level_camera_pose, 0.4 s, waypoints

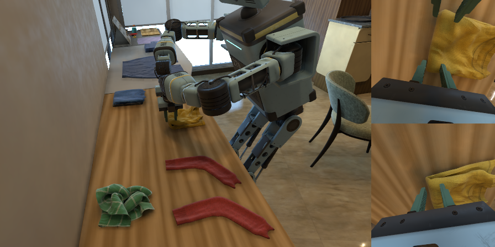R -114 591 1067, 5 98 -18, 98 -1 20, 34. L -94 590 952, -4 98 19, 98 1 20, 34. Base. Camera 1445, -2 55 84, 100 4 0
R472648517505598482598499520034 L477647488496598519598501520034 B500500500

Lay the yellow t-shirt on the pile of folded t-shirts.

R471654517505598481598499519034 L476654488495598519598501520034
